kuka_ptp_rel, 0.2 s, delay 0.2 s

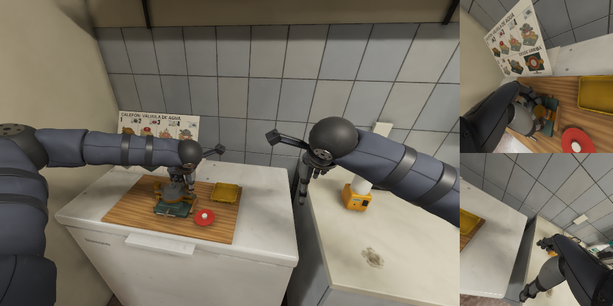R joints 92 17 -75 98 -123 97 -106, 561 5 222, 0 0 -100, 100 0 0, 96, tips 15 -12 123, 21 106 124, 4 106 125, -13 107 122, -28 104 102. L joints 116 60 -124 113 62 -86 109, 523 369 120, 0 0 -100, -57 -82 0, 28, tips 15 -25 124, 24 -68 125, 6 -69 125, -10 -41 60, -22 -40 55. Torso joints 670. Base. Camera 133 36 555, 78 35 -52, 40 -92 0

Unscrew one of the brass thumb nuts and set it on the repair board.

R: PTP_REL {A1 -0.10, A2 0.10, A3 -0.03, A4 0.04, A5 -0.06, A6 -0.11, A7 -0.02}
L: PTP_REL {A1 0.75, A2 5.38, A3 -0.21, A4 -1.41, A5 5.91, A6 12.69, A7 -25.18}
L: GRIP(28.3)
L: SET_ring({ring_x 0.0, ring_y -0.3, ring_z 0.9})
L: SET_little({little_x -0.1, little_y 0.0, little_z 1.2})
